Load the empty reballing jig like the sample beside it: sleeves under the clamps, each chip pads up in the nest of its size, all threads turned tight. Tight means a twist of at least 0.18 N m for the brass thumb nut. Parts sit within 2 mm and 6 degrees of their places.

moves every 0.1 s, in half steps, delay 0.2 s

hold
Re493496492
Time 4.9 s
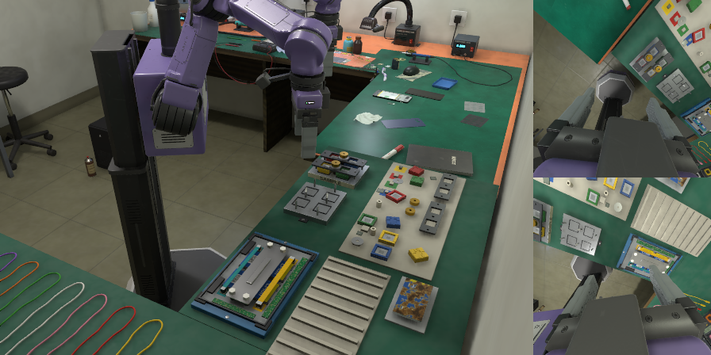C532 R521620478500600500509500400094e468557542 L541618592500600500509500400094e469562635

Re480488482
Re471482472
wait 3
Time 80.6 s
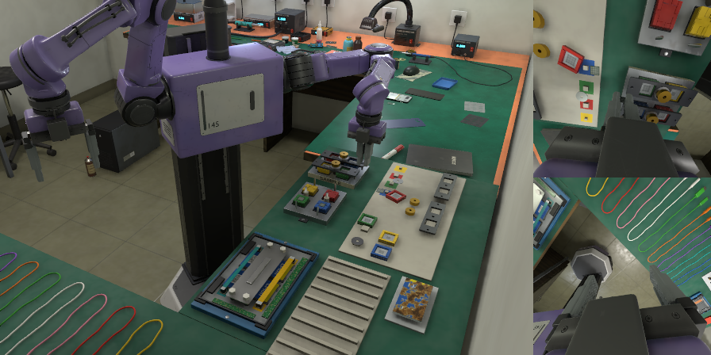C532 R404620450500600500413500451094e437555526 L567674548501600501412500547010e588623630

L370494435498498501500
L368498448
L376504458
L399514469
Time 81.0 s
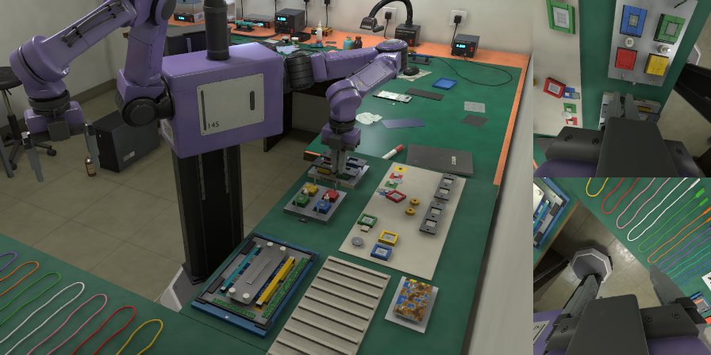C532 R404621450500600500413500451094e437555526 L547673537501600501411501546010e594614608

L427522476
L458520484499500503500
L479514491
hold
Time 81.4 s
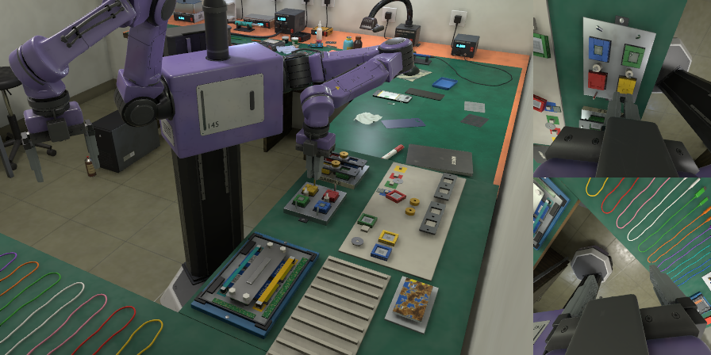C532 R403621450500600500413500451094e437555526 L531675532501600500411501546010e592607589

hold
hold
L501514502
L501526502
L501534502e502524495
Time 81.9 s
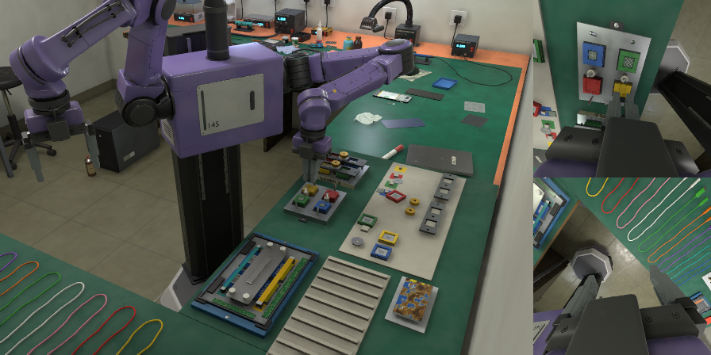C532 R404620450500600500413500451094e437555526 L530676531500600500411500546010e592607586

L501532502
L502526499
L500518500
L500512500
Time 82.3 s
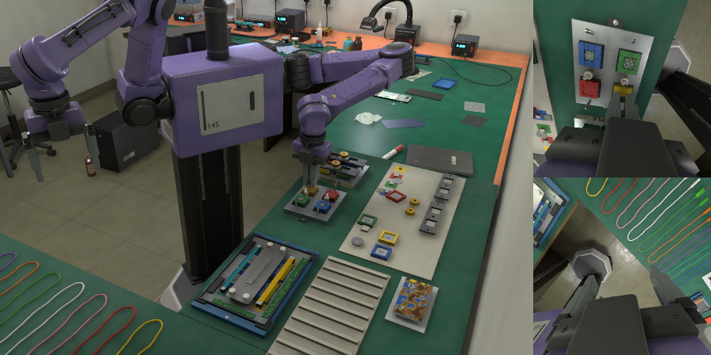C532 R404621450500600500413500451094e436555526 L530680531500600500411500546010e592610585

hold
hold
hold
L500500500500500500510
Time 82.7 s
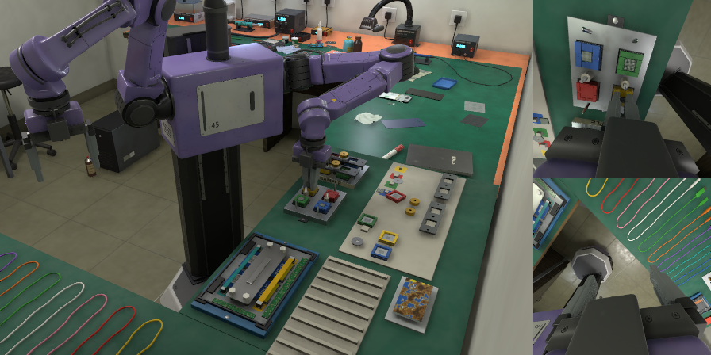C532 R404620450500600500413500451094e436555526 L530683531500600500411500546010e592611585

L500500500500500500503
L500500500500500500488
hold
hold
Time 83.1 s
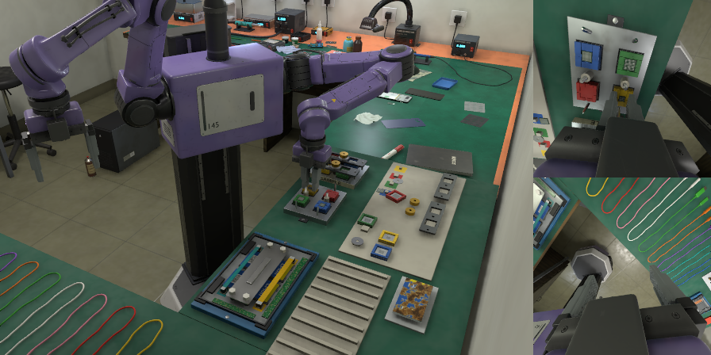C532 R404621450500600500413500451094e436555526 L530683531500600500411500546013e592611585

hold
L503476501500502500500
L511452502500510500525
L540440504500536500500
L572444510500562500500
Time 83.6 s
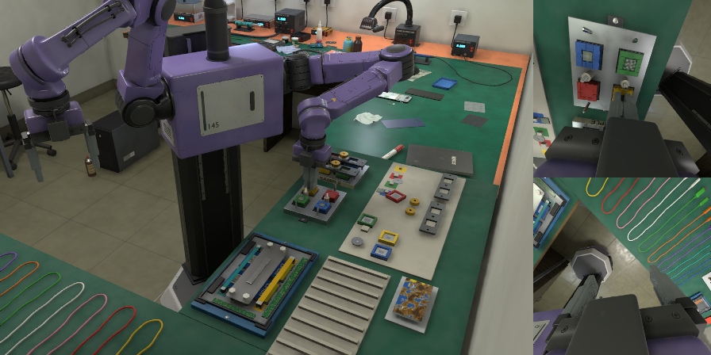C532 R404621450500600500413500451094e436555526 L530681531500600500411500546007e592611585

L598464513500584500500e513528598
L614482515500594500500e510544603
L621498517500596500500
L623504516501596497500
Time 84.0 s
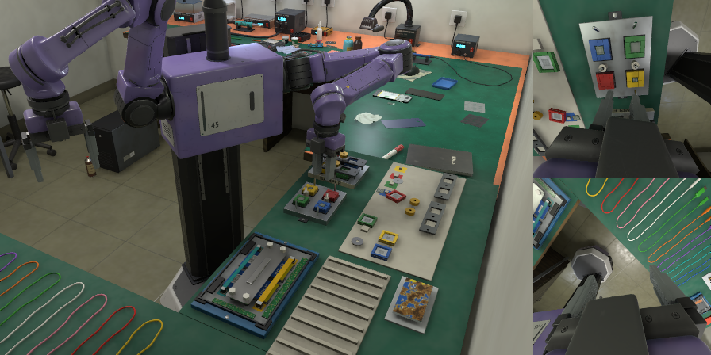C532 R403621450500600500413500451094e436555526 L541673532500600499431500572031e593610596

L624508518501598497500
L621512517501598497500
L620520518499598498500
L610532515500594500500
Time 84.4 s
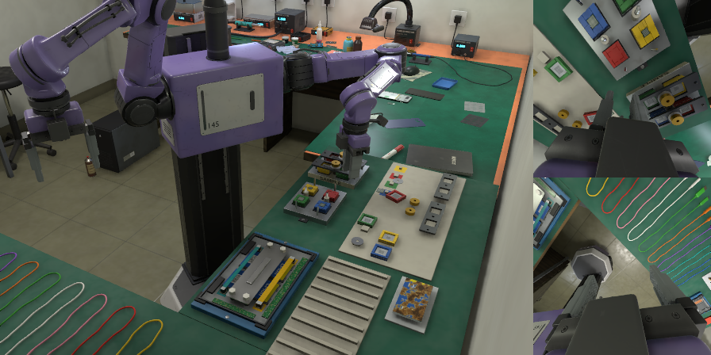C532 R404621450500600500413500451094e436555526 L560673535500600500477500597031e594617610

L588542512499582498500
L560548508499566498500
L532536505499542498500
L513522501
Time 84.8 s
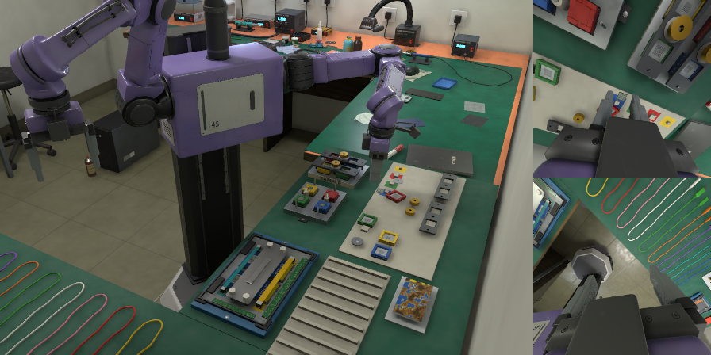C532 R404620450500600500413500451094e436555526 L577678537499600500526500597031e592620619

hold
hold
L500500500500502500500
hold
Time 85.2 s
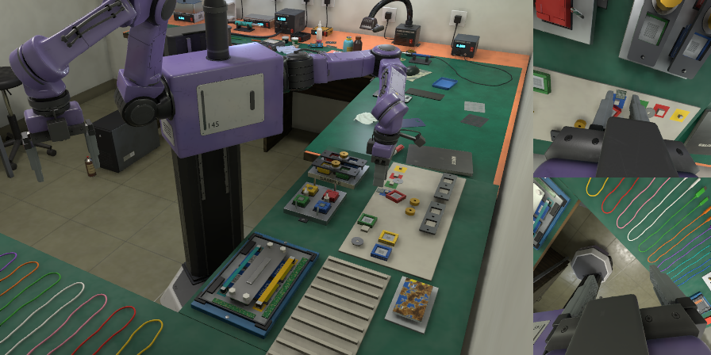C532 R404621450500600500413500451094e436555526 L579682537500600500539500592031e592621620

hold
hold
L499498498492500484500
L499496498486500467500
L497496499478500453500
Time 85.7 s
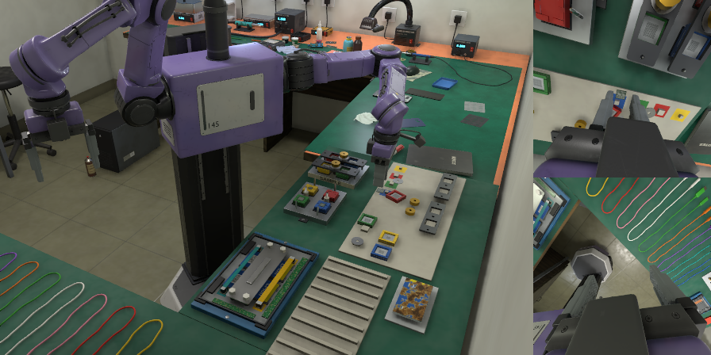C532 R404621450500600500413500451094e437555526 L579682537500600500540500592031e592621620

L497494499478500451500
L497496499482500464500
hold
hold
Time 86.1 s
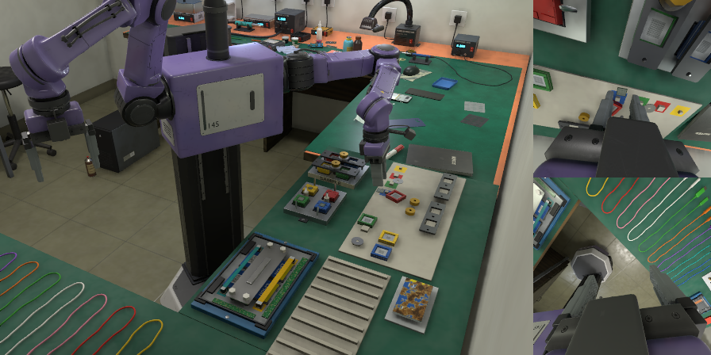C532 R404621450500600500413500451094e437555526 L579682537520598491540501592031e591622623

hold
hold
hold
L504514499499498496500
